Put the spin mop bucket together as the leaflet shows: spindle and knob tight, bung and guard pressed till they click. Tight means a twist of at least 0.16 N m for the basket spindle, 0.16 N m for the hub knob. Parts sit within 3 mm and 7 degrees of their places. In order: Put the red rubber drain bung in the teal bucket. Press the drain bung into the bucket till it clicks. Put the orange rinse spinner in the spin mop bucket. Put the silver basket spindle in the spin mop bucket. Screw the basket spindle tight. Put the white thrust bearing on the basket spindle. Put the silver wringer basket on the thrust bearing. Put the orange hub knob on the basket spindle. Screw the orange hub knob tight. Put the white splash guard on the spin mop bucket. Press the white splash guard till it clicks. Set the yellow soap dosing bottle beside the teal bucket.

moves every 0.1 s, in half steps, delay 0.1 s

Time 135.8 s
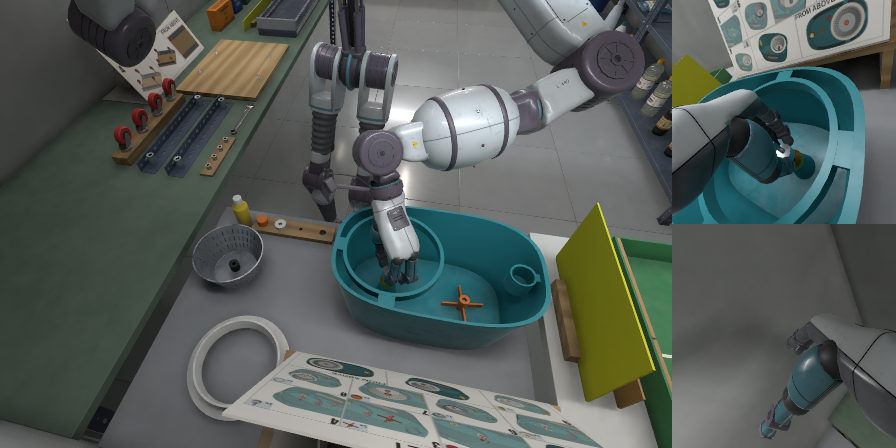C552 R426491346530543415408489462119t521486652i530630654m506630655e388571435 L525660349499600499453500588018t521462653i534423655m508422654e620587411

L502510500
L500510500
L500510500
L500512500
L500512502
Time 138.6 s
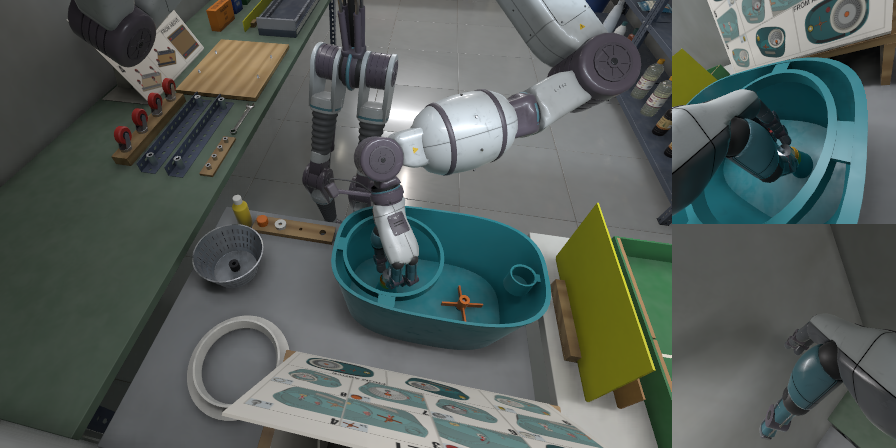C552 R426491346530543415408489462119t521486652i530630654m506630655e388571435 L525664349498600498453500588019t525462654i532421656m506424655e620589412

Lt492492498i504509499m506500499
Lt492491498i503510498m506501498
L500500502t494490498m505502498
Lt496490498i500508498
Lt496500500i503502500m501499499
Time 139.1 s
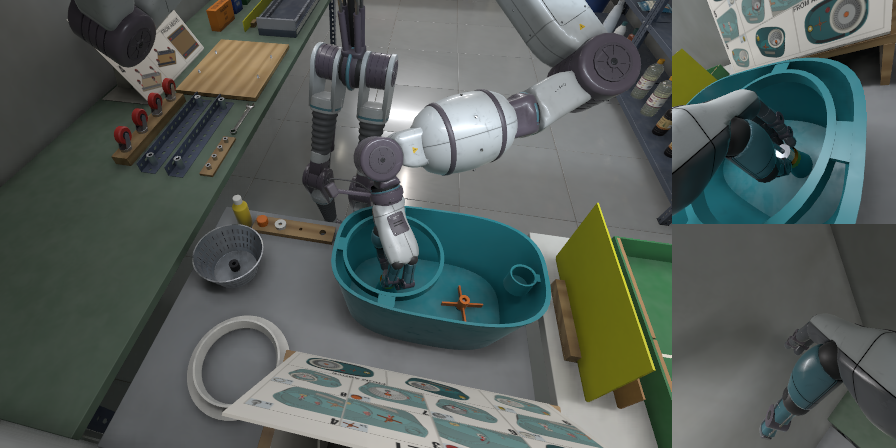C552 R426491346530543415408489462119t521486652i530630654m506630655e388571435 L525664349498600498453500588017t514461653i538428655m516418655e620589412

Lt497503500i505500500m499497499
Lt498504500i504498500m498497499
L500500500t504504500i500495500m494499500
Lt511503500i494491500m490503500
Lt516501500i490490500m488508500
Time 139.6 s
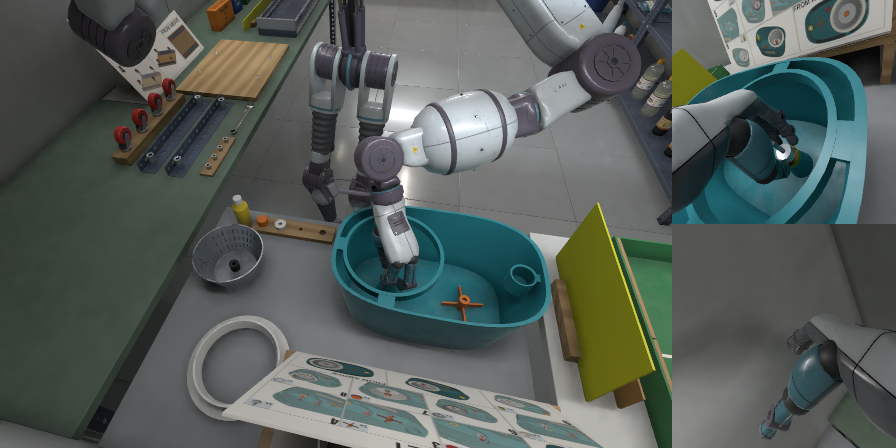C552 R426491346530543415408489462119t521486652i530630654m506630655e388571435 L525664349498600498453500588024t514465653i542426655m512415654e620589412

Lt513499500i490492500m491509500
Lt507496499i493498500m496507500
Lt501492499i496504500m501506500
Lt499490498i497507499m504506499
Lt497493499i499507499m504504499
